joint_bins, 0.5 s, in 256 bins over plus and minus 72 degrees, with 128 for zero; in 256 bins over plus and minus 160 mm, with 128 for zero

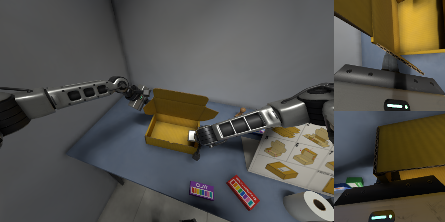R joints 82 38 -126 112 -148 63 -66, 429 -185 21, 47 -11 -88, 22 97 0, 11. L joints 79 30 -93 78 -81 44 -92, 559 35 153, 24 -58 -78, -66 49 -57, 0. Torso joints 467. Base. Head -4 45. Camera 118 -5 544, 71 -5 -70, -7 -100 0

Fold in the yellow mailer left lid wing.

128 128 128 128 128 128 128 15 128 123 127 122 126 126 132 1 128 128 128 128 128 128
